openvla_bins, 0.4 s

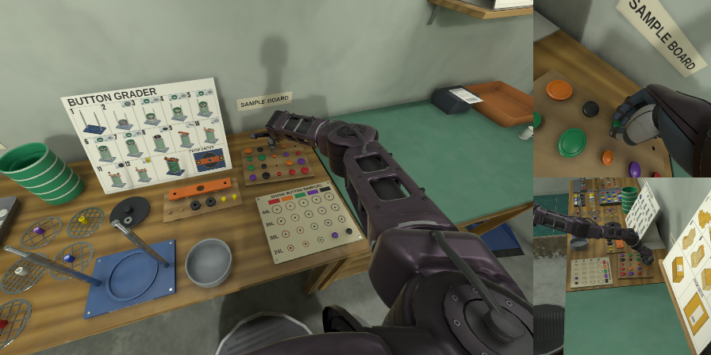R 21 -118 812, 0 63 78, -3 -78 63, 9, tips 13 27 105, 20 49 105, 5 49 105, -9 34 54, -18 33 49. Base. Head -20 51. Camera 582, 0 -63 -78

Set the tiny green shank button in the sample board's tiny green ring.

132 128 107 128 122 121 0 129 129 128 128 127 128 128 126 128 128 128 127 128 128 126 128 128 128 128 128
